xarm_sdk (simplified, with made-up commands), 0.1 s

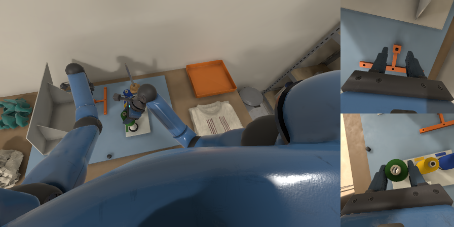R 392 136 192, 7 59 -80, 99 -12 0, 49. L 648 363 86, 2 21 -98, 100 -7 0, 44. Base. Camera 79 0 792, 41 -12 -90, -27 -96 1
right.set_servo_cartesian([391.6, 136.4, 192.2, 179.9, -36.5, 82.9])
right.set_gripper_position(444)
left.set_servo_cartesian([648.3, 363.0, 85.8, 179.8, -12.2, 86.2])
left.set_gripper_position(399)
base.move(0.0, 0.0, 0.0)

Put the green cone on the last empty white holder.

right.set_servo_cartesian([391.5, 137.9, 184.6, 179.9, -36.5, 82.9])
right.set_gripper_position(390)
left.set_servo_cartesian([648.1, 363.1, 85.9, 179.8, -12.2, 86.2])
base.move(0.0, 0.2, 0.0)
